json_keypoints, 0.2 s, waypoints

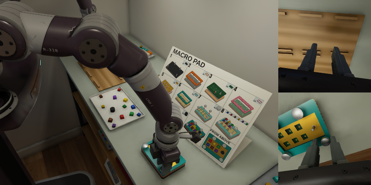R 499 -312 53, -1 0 -100, 5 -100 0, 28. L 366 441 120, -1 0 -100, -15 99 0, 36. Base. Camera 321 -674 683, 20 75 -63, 96 -27 -1
{"right": {"points": [500.2, -312.4, 173.3, 498.2, -288.7, 53.3, 500.4, -336.2, 53.3]}, "left": {"points": [366.5, 441.1, 239.9, 361.6, 468.2, 119.8, 369.8, 413.0, 120.0]}, "base": [0.0, 0.0, 0.000]}

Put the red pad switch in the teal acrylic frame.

{"right": {"points": [497.4, -281.0, 192.5, 491.0, -258.1, 72.5, 501.9, -304.4, 72.5]}, "left": {"points": [365.8, 441.7, 240.1, 361.4, 468.3, 119.8, 369.2, 413.1, 120.3]}, "base": [-0.2, 0.4, 0.001]}
